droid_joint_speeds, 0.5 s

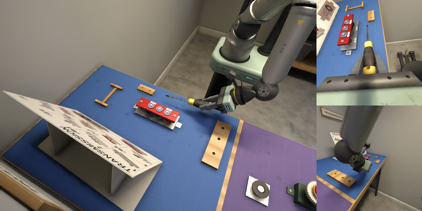R joints -29 32 -13 123 -57 51 -24, 472 -34 924, 13 -74 -66, -99 -5 -14, 33. Torso joints 524. Camera 977 -17 1496, -56 -25 -79, -45 89 5

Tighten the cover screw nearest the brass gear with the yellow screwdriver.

[0.13, -0.41, -0.14, 0.03, 0.10, -0.35, 0.50, 0.79, 0.000]
